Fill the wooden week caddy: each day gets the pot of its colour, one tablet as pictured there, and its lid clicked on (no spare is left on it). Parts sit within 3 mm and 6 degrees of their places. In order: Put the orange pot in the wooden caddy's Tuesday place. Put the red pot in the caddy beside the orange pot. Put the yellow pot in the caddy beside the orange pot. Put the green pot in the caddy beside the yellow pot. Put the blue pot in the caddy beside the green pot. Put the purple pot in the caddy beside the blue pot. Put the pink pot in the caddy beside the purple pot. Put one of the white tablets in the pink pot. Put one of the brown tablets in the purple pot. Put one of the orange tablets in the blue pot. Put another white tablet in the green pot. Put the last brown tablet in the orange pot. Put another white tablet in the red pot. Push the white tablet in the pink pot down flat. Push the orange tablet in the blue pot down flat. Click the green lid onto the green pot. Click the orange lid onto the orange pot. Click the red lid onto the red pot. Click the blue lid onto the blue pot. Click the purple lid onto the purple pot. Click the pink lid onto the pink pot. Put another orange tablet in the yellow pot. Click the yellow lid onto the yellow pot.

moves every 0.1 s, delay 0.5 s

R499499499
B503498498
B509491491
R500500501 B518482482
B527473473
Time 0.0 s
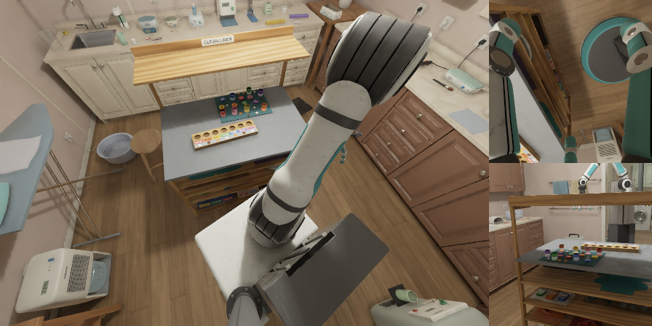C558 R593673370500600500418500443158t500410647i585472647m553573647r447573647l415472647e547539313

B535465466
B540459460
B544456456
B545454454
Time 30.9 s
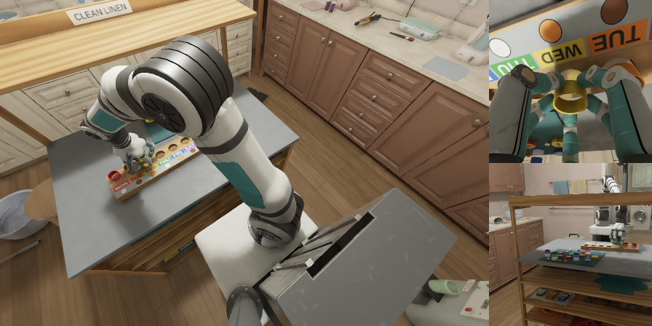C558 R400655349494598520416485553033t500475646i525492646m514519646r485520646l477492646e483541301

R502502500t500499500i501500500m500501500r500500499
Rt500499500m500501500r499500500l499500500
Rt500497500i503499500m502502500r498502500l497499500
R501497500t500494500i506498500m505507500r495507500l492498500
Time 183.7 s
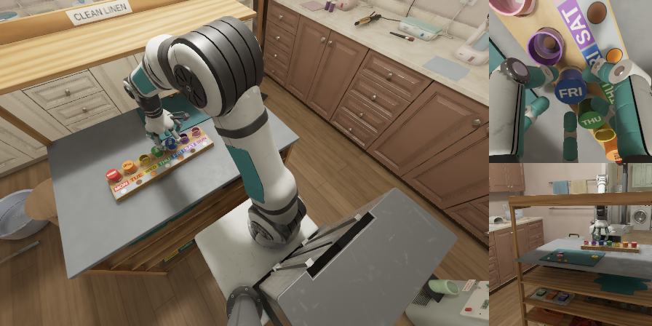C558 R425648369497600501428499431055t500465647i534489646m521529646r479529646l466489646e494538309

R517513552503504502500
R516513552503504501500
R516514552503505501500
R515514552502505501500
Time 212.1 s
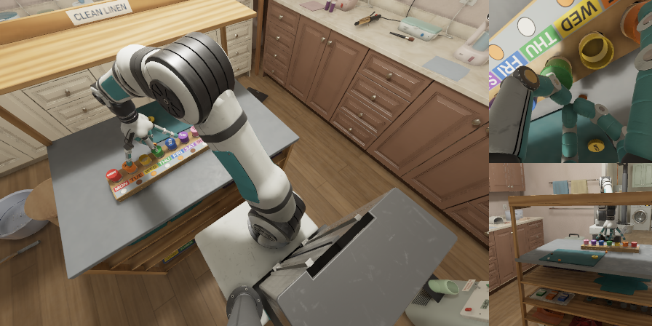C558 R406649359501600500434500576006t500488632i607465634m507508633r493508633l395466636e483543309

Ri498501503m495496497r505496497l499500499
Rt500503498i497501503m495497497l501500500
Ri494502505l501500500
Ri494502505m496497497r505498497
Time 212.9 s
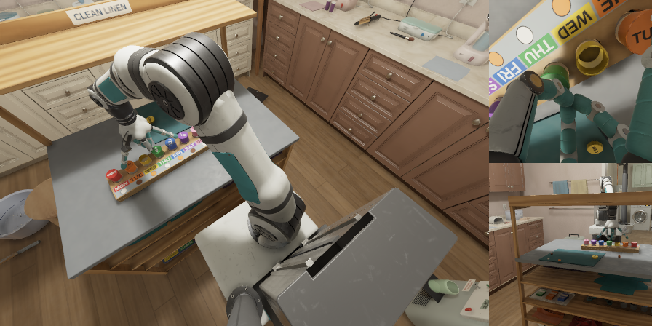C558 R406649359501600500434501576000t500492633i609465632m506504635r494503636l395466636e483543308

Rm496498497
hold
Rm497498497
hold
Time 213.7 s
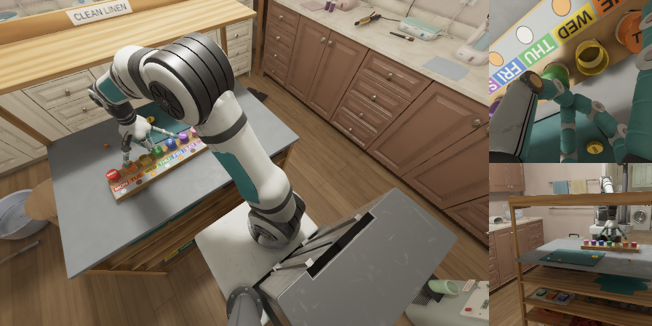C558 R406649359501600500434501576000t500492633i602467638m506504635r494504635l394465635e483543308

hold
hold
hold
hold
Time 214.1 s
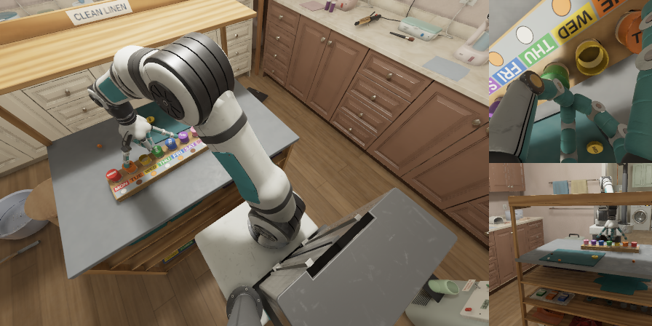C558 R406649359501600500434501576000t500493633i602467638m506504635r494504635l393465635e483543308

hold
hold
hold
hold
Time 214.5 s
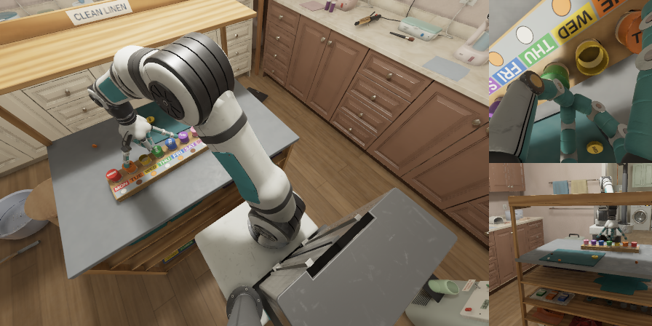C558 R406649359501600500434501576000t500493633i602467638m506504635r494504635l393465635e483543308

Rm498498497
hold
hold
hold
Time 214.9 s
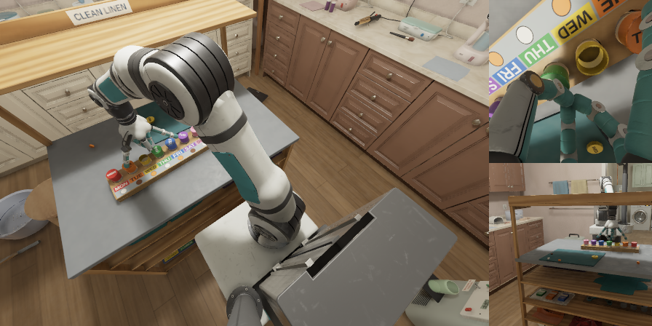C558 R406649359501600500434501576000t500493633i602467638m506504635r494504635l393465635e483543308

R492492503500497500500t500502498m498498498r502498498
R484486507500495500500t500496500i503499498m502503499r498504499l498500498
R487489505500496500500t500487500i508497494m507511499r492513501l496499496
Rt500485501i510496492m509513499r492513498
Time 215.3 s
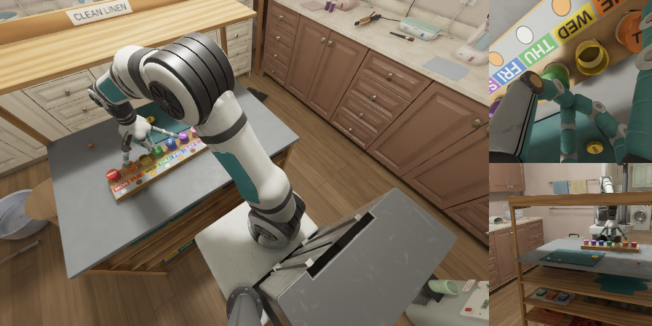C558 R406649359501600500434501576000t500493633i602467638m507504634r494504635l393465635e483543308

Rt500487500m508512499r492512498l496499497
R502499500m504508500
Rm501504500r498504500
Rl496499497
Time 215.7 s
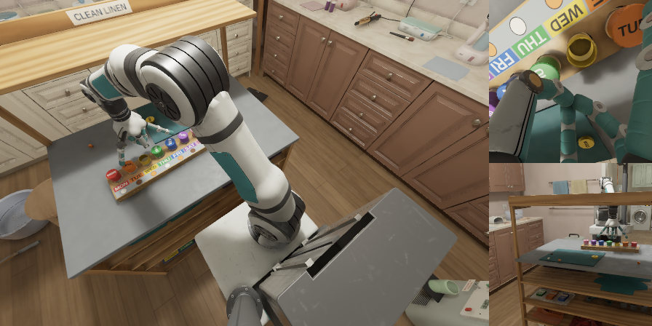C558 R401645361502600500431501572007t500488633i605466636m509507633r492508634l394466635e481545309

Rt500497502i501500499m501503502r499503502l498499498
Rt500484512i494502505m509513511r491514512l505501504
Rt500463517i485505511m523533517r477533517l515504510
Rt500447512i479507513m529541512r471542512l522507513
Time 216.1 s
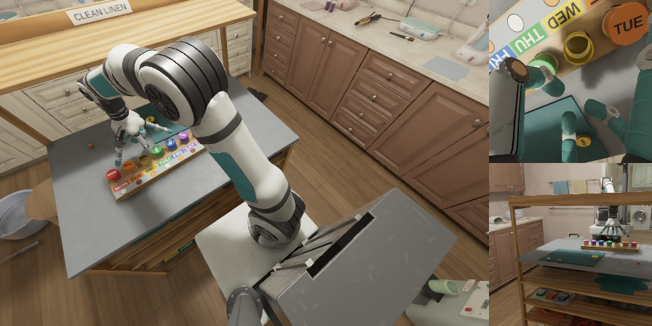C558 R401645361501600500431501572033t500475633i611464631m516519633r484519632l392465633e481545310

Rt500453502i482506509m526537503r474537503l519506510
Rt500471497m518525497r483525497
hold
Rr496505498
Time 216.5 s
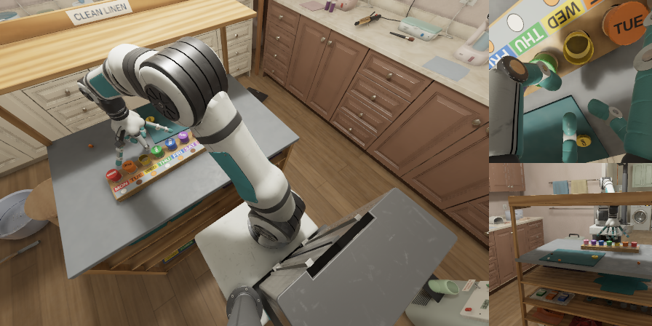C558 R401645361501600500431501572067t500458645i603466637m525533644r475533645l395466636e481545310

hold
R499499500500499501500t500506500i497501500m498498500r501498500l504502501
R496500501500498502500t500510500i494502500m496494500r504495500l508503501
R491501502500496502500t500511499i491503500m494492499r506492500l510503500
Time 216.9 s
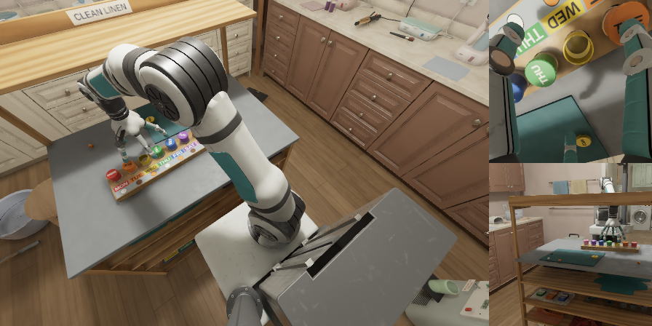C558 R401645361501600500431501572158t500411647i584472647m552571647r448571647l414472646e481545310

R487501503501494503500t500509499i491503499m494492499r506491499l510503499
R483501504501492504500t500506500i490503500m494492500r506492500l510503500
R480502504501490505500t500505500i490503500m494492500r506492500l510503500
R476503505502489505500t500504500i490504500m494491500r506492500l510503500
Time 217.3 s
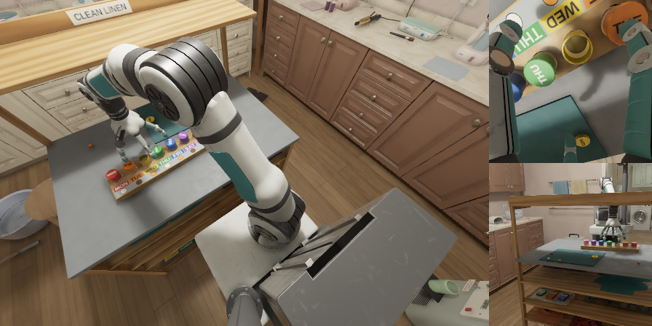C558 R400645361500600500430500571155t500416647i582473647m551570647r449570647l418473647e480545310

R473503505503488506500t500505500i489504500m493491500r507491500l511504500
R471503505503487506500t500506500i489504500m493491500r507491500l511504500
R470503506503487507500t500508500i489503500m493491500r507491500l511504500
R468504507504486507500t500508500i489503500m493491500r507491500l511503500
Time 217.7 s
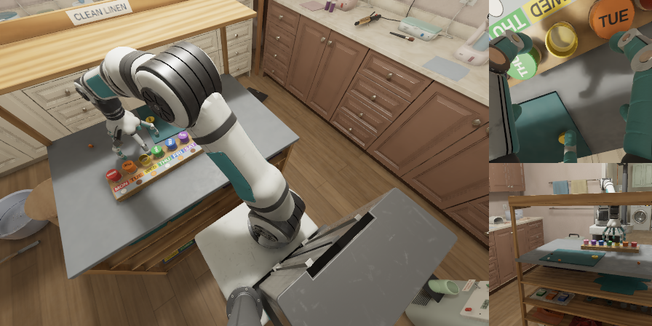C558 R393647363495600501422495563131t500426647i570477647m543559647r457559647l431477647e477548311

R466504507504485507500t500508500i489503500m493491500r507490500l511503500
R465505507505485507500t500509500i489504500m493490500r507490500l511504500
R465505507506485508500t500509500i489504500m493490500r507490500l511504500
R465504506506484508500t500509500i489504500m493490500r507490500l511504500
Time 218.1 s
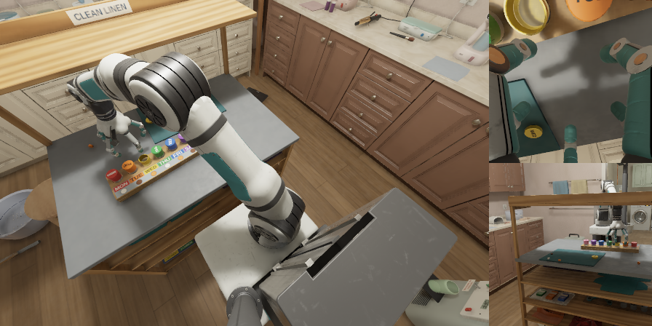C558 R380648365487599503413486547108t500434647i557482647m535548647r465549647l444482647e471553314

R465504506506484508500t500510500i488504500m493490500r507490500l512504500
R465505506507485508500t500510500i488504500m493490500r507491500l512504500
R466506506507486507500t500511500i488504500m493490500r507491500l512504500
R466505506507486507500t500511500i489504500m493490500r507491500l511503500
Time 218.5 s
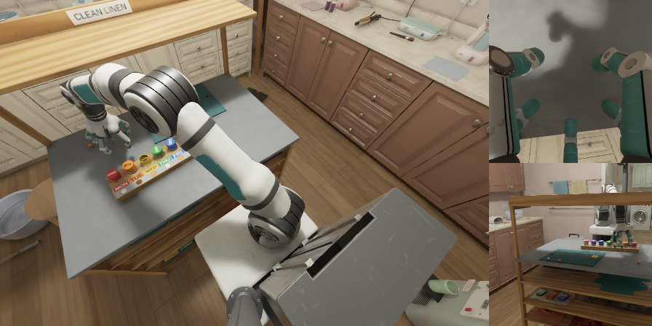C558 R364651368476597506406475525082t500445647i544486647m527537647r473537647l457486647e464560316

R468505506508486507500t500511500i489503500m493491500r507490500
R470504505508487507500t500511500i494502500m496495500r503495500l506502500
R471503504508488506500t500511499i496501499m497496499r503495499l505502499
R473503504507489505500t500511499
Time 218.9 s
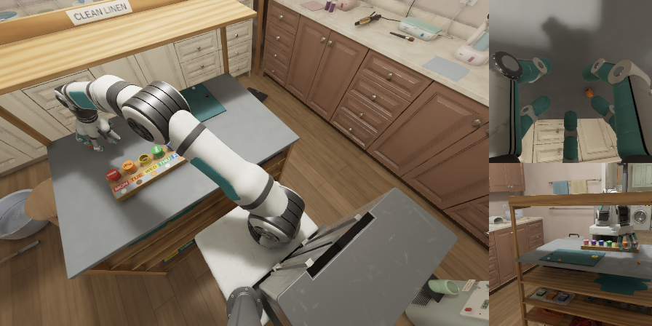C558 R348653371465593509407464501055t500457647i530490647m519526647r481526647l470491647e458570318

R476504504507491505500t500502499i495502498m497496498r503495498l504501498
R480504503506492505500t500502499i493502497m496494497r504494497l507502497
R483502503505493504500t500501500i500500501m501500500r500501500l500500501
R486501503504494503500t500503501i502499501m502502501r499502501
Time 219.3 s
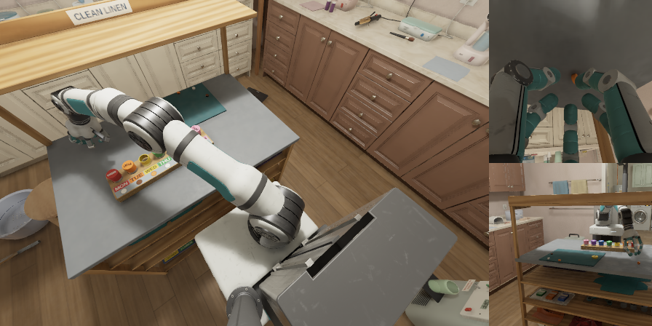C558 R334656374455589511412458478033t500471647i521493647m513518647r487518647l479493647e452581320

R489501502504496503500t500503501
R494500500503497502500t500499500i500500499m499500500r500499500l500500499
Rt500503498i494502497m496495497r503495497l506502496
Rt500502500i501500500m500501500r499501500l499500500
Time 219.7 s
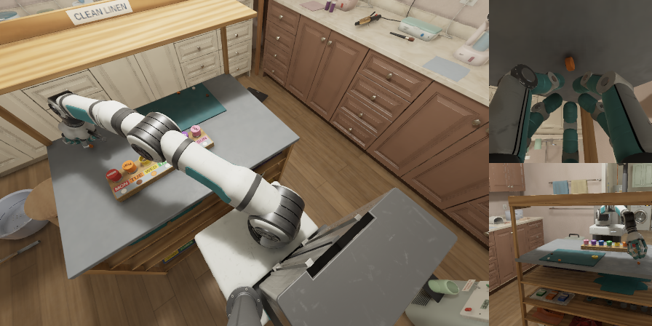C558 R324658375448585512418455464022t500476646i516495645m510514645r490514645l484495645e447593321

Rt500502501
Ri504499502r498503502
hold
hold
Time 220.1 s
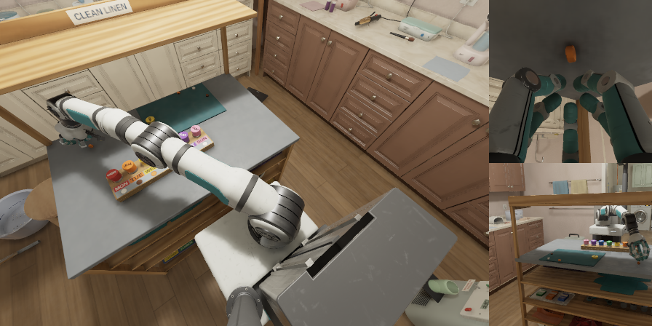C558 R321658376446583513421455458023t500478646i517494645m510515645r489514646l483494645e446599322

hold
hold
R508501493500500501500
R513503486
R513502486500500501500
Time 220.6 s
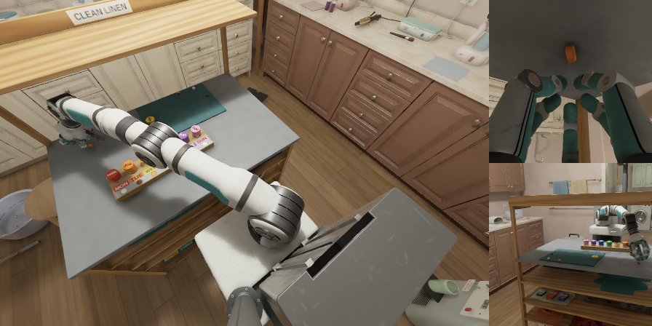C558 R321658376446583513421455458024t500480647i520494646m512517646r488516647l481494646e446599322

R508505492
R503505498
R501502501
R501500504
R502499507
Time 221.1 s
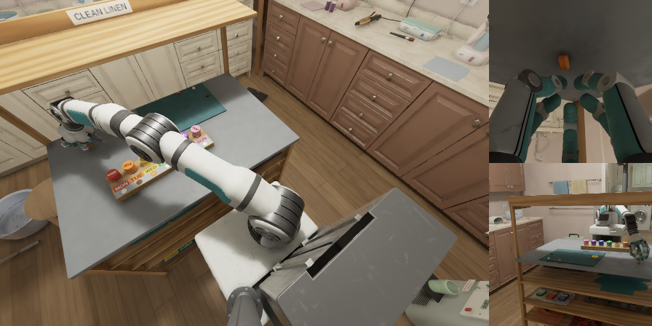C558 R324659372445582513422454458024t500480647i520494646m512517646r488516647l481494646e448587320

R502499509t500498501
R501499510
R501496509t500499500
R502494505
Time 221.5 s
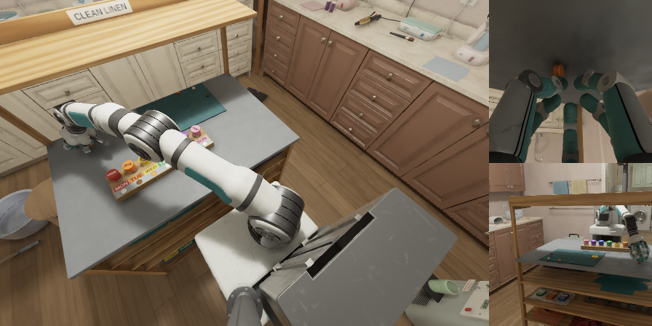C558 R324661372445582513422454458023t500481646i520494646m512517646r488516647l481494646e449587320

R497494504500502501500
R489495505500505501500
R488498505500506500500
hold
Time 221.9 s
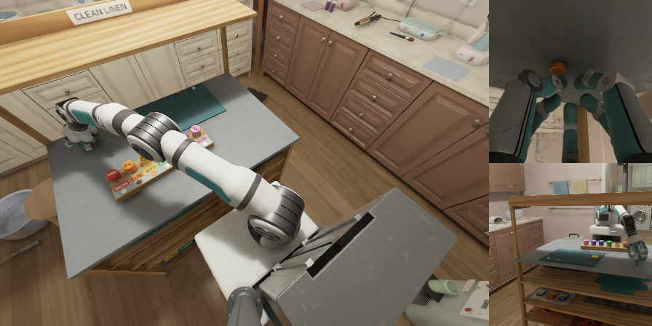C558 R324661376445583513422454458025t500479647i520494646m512517646r488516647l481494646e448591322

hold
hold
hold
R502506504500502501500
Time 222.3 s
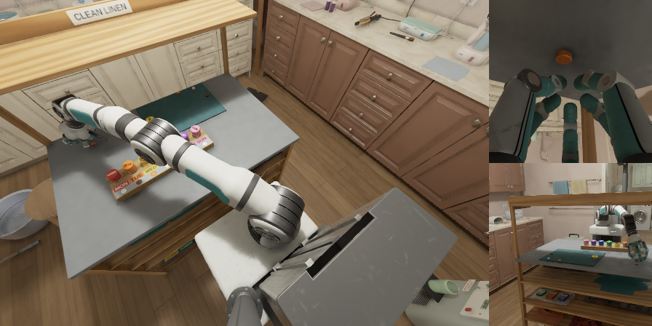C558 R321660378446582516420454462025t500479647i520494646m512517646r488516647l481494646e446600322

R502513507501503502500
R502514505
R502507501
R507503498499500497500
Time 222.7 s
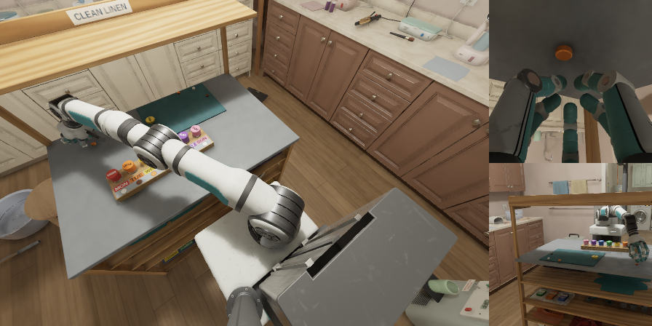C558 R320659378446582516419454463025t500479647i520494646m512517646r488516647l481494646e445601322

R513500496498500494500
R517499494497500492500
R520499494497500491500
R522500493497500490500
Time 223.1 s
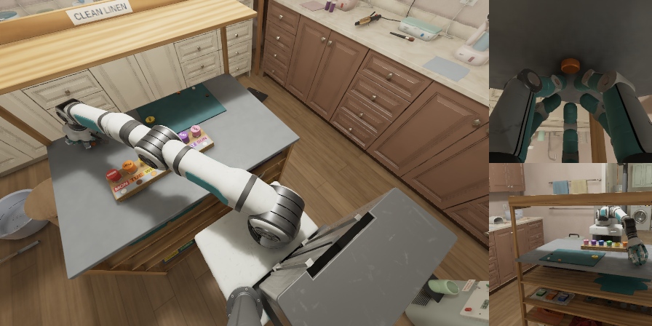C558 R320665381445581518419453465025t500479647i520494646m512517646r488516647l481494646e445603323

R524500492496500489500
R524500491496500488500
R525500492496500488500
R526500492496500488500
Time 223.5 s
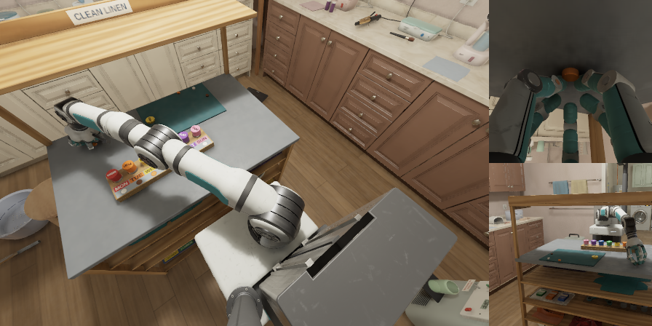C558 R326665379454587515414461466024t500480646i520494646m512517646r488516647l481494646e446601323

R526500492496500488500
R525500492496500488500
R524500492497500490500t500499501
R523500492498500493500
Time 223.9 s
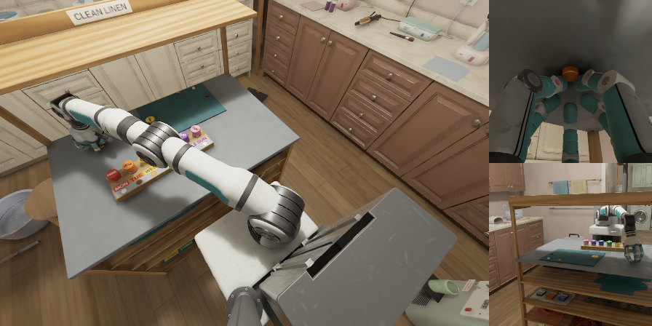C558 R336666375469595510409474468024t500480646i520494646m512517646r488516647l481494646e446599322

R523499492
R520499493
R517499495
R509496497499500499500
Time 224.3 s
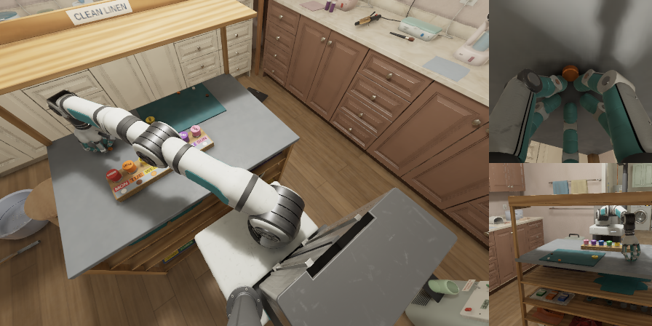C558 R346667372485599505406487469024t500480646i519494646m512517646r488516647l481494646e447598322

R503493499
R503492499499500498500
R509491497499501496500
R516493495498506494500
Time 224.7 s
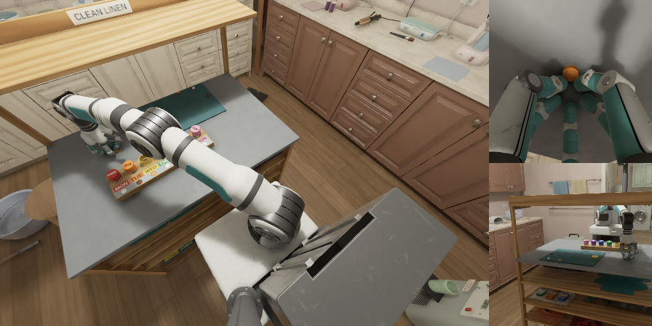C558 R354667369488599504405490469024t500480647i520494646m512517646r488516647l481494646e450584320

R520494493498510494500t500500499
R515497495499508496500
R506497498
hold
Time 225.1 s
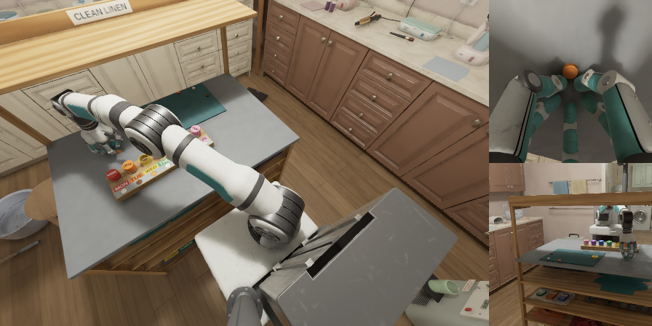C558 R356664369491600503405493470025t500479647i520494646m512517646r488516647l481494646e451583320

hold
hold
hold
Rt500497502i505498502m503503502r498503501l495498502
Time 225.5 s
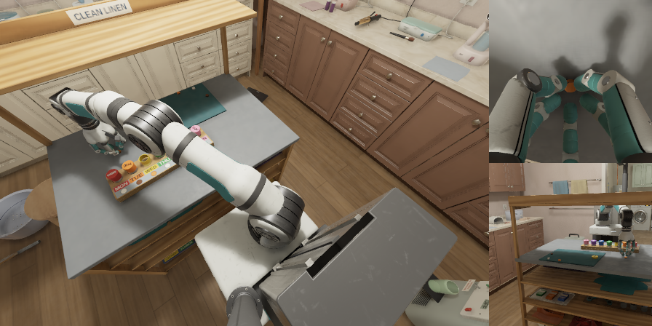C558 R361663367497600502402498480025t500479646i520494646m512517646r488516647l481494646e452580320

Rt500483506i526492507m511515506r489515506l475492507
Rt500462507i560480502m521529507r476534506l439480502
Rt500443500i576475488m533545501r469543501l424475488
Rt500450495i567478476m531542495r474536497l432478476
Rt500474495
Rt500487496m510514495r489516495
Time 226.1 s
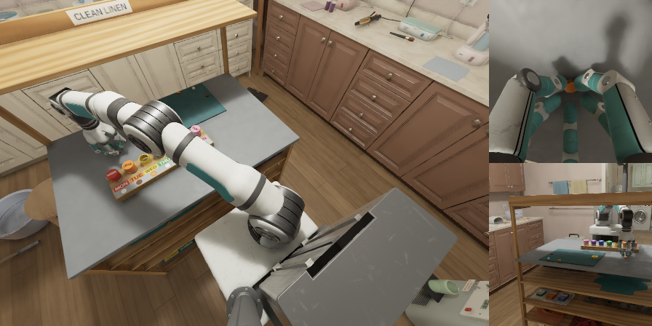C558 R361663367498600502402498480029t500477647i522493648m513518647r487518647l478493648e452580320

Rt500495498l493498494
Rt500495498i503499498
hold
R502499500499501500500t500508500m498498500r501498500
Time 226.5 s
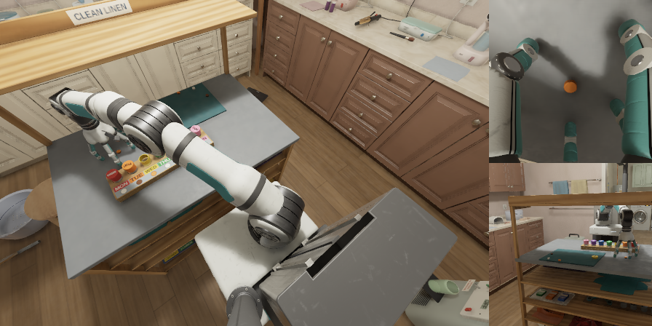C558 R361663367498600502402498480141t500418650i601467639m546564650r456561651l399467639e452580320

R502499500499504500500t500512500m496495500r503495500
R501499500500506500500t500512500m495492500r505492500
R501498499500506500500t500508499m494492499r506492499
R501499499500506500500t500506500m494492499r506492499
